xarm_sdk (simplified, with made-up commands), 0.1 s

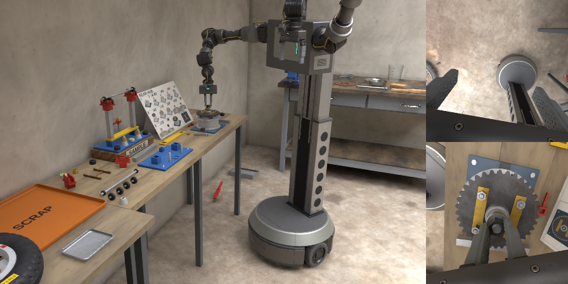R 391 -409 156, 0 1 -100, 85 -52 0, 21. L 448 374 541, 0 0 -100, 0 -100 0, 110. Base. Camera 1612 1609 785, -49 -80 -35, -85 53 0
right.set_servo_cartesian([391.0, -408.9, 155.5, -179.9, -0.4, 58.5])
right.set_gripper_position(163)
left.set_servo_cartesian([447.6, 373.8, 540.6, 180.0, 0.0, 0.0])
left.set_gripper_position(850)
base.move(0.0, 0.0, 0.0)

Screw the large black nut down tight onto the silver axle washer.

right.set_servo_cartesian([391.7, -409.4, 155.6, -179.9, -0.4, 28.5])
right.set_gripper_position(1)
left.set_servo_cartesian([448.2, 373.7, 540.3, 180.0, 0.0, 0.0])
base.move(-0.3, 0.0, 0.0)
